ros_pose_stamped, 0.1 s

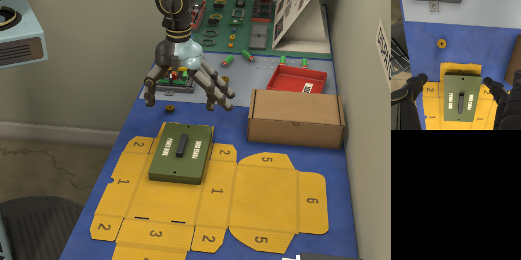R 458 -277 906, 0 0 -100, 84 -54 1, 131, tips 0 -78 176, 30 125 157, 0 76 179, -30 125 157. Base. Camera 14 -1348 1610, 34 75 -57, 91 -41 0
pose: {position: {x: 0.4578, y: -0.2769, z: 0.9055}, orientation: {x: 0.878, y: 0.478, z: 0.000, w: 0.003}}
gripper: {position: 0.1312}
thumb: {thumb_x: 0.0000, thumb_y: -0.0784, thumb_z: 0.1765}
index: {index_x: 0.0303, index_y: 0.1246, index_z: 0.1570}
middle: {middle_x: 0.0000, middle_y: 0.0761, middle_z: 0.1785}
ring: {ring_x: -0.0303, ring_y: 0.1251, ring_z: 0.1565}
base: {forward: 0.0000, left: 0.0000, turn_left: 0.000}

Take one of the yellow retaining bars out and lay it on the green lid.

pose: {position: {x: 0.4817, y: -0.2128, z: 0.9054}, orientation: {x: 0.878, y: 0.478, z: 0.001, w: 0.001}}
gripper: {position: 0.1316}
thumb: {thumb_x: 0.0000, thumb_y: -0.0785, thumb_z: 0.1764}
index: {index_x: 0.0303, index_y: 0.1247, index_z: 0.1575}
middle: {middle_x: 0.0000, middle_y: 0.0765, middle_z: 0.1784}
ring: {ring_x: -0.0303, ring_y: 0.1249, ring_z: 0.1568}
base: {forward: 0.0001, left: 0.0000, turn_left: 0.000}
